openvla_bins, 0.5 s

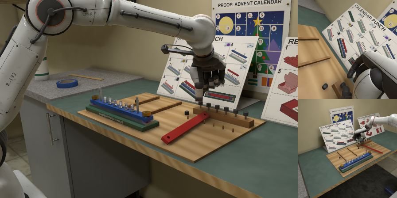R 190 0 1056, 7 94 34, 33 -34 88, 14, tips 24 41 154, 25 91 156, 9 61 106, -14 57 94, -30 55 85. Base. Camera 1229, -5 -96 -28

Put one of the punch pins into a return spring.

130 146 133 128 128 128 25 128 128 128 128 128 128 128 128 128 128 128 128 128 128 128 128 128 128
